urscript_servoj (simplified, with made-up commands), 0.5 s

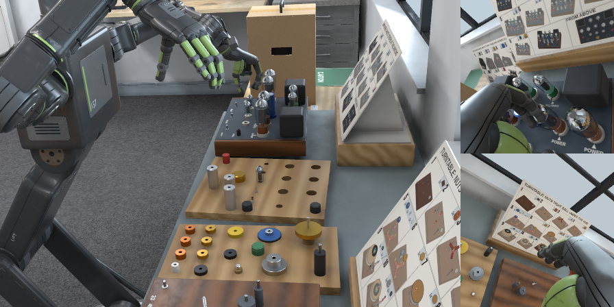R joints 130 65 -85 106 -93 104 -128, 422 -337 451, -1 0 -100, 97 -26 -1, 96, tips 15 -12 123, 21 106 124, 4 106 125, -13 107 122, -28 104 102. L joints 101 68 -97 128 57 -94 96, 439 321 211, 2 1 -100, -78 -62 -2, 34, tips 15 -22 125, 24 -71 125, 6 -72 125, -10 -41 65, -21 -39 59. Torso joints 439. Base. Camera 650 -1253 735, -16 89 -42, 99 14 -7
right: servoj([2.2711, 1.1384, -1.4762, 1.8444, -1.6187, 1.8203, -2.2425])
right: rq_move(0)
right: set_thumb([0.015, -0.012, 0.123])
right: set_index([0.021, 0.106, 0.124])
right: set_middle([0.004, 0.106, 0.125])
right: set_ring([-0.013, 0.107, 0.122])
right: set_little([-0.028, 0.104, 0.102])
left: servoj([1.7623, 1.1935, -1.6891, 2.2262, 0.9949, -1.6480, 1.6775])
left: rq_move(164)
left: set_thumb([0.015, -0.022, 0.125])
left: set_index([0.024, -0.071, 0.125])
left: set_middle([0.006, -0.072, 0.125])
left: set_ring([-0.010, -0.041, 0.065])
left: set_little([-0.021, -0.039, 0.059])
set_torso([0.439])
set_base([0.000, 0.000, 0.0000])

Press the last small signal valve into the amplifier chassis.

right: servoj([2.2726, 1.1399, -1.4750, 1.8468, -1.6183, 1.8202, -2.2413])
left: servoj([1.6598, 0.8011, -1.6942, 2.1289, 0.9782, -1.7415, 1.9551])
left: rq_move(163)
left: set_thumb([0.014, -0.022, 0.125])
left: set_middle([0.006, -0.073, 0.126])
left: set_ring([-0.010, -0.041, 0.066])
left: set_little([-0.021, -0.039, 0.060])
set_torso([0.440])
